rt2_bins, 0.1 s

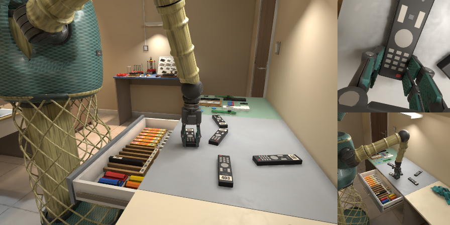R 667 -218 824, 0 1 -100, 100 5 0, 43. Base. Camera 659 -1016 1214, -10 94 -31, 99 10 -1

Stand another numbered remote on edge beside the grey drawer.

0 126 131 138 128 129 118 176 128 128 128
